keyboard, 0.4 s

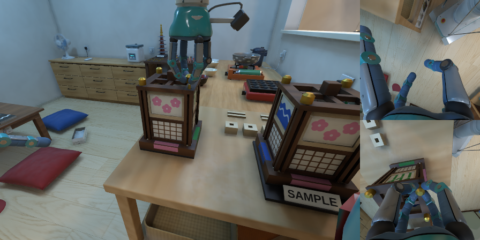R 21 95 354, 0 100 1, -94 0 -35, 11, tips 0 -12 122, 12 0 123, 0 13 122, -12 0 122. L -267 187 127, 13 98 16, 80 0 -61, 27, tips 0 20 123, 96 0 108, 0 -20 123, -96 0 108. Base. Head -41 30. Camera 313, 0 50 87, 100 0 0

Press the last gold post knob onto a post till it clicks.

R> f9 w1 x11
